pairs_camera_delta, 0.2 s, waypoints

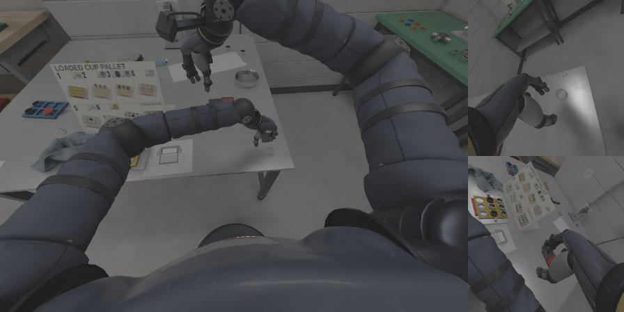R -92 -204 432, 0 51 86, -68 -63 37, 39, tips 15 19 124, 24 74 125, 6 73 125, -10 40 66, -21 40 59. L 122 -63 646, -1 52 85, -87 41 -26, 54, tips 15 -13 125, 24 -81 125, 6 -81 125, -10 -41 66, -21 -39 60. Base. Camera 1356, 0 -51 -86

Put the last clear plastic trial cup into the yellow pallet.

R: position x=+0 y=+0 z=+0 grip=+1 thumb thumb_x=+0 thumb_y=+0 thumb_z=+0 index index_x=+0 index_y=+0 index_z=+0 middle middle_x=+0 middle_y=+0 middle_z=+0 ring ring_x=+0 ring_y=+0 ring_z=+0 little little_x=-1 little_y=+0 little_z=-1 | L: position x=+36 y=+5 z=+15 rotation rx=+0.3 ry=+0.5 rz=+0.7 grip=+1 thumb thumb_x=+0 thumb_y=+0 thumb_z=+0 index index_x=+0 index_y=+0 index_z=+0 middle middle_x=+0 middle_y=+0 middle_z=+0 ring ring_x=+0 ring_y=+0 ring_z=+0 little little_x=+0 little_y=+0 little_z=+0 | base forward=+0 left=+0 turn_left=+0.0
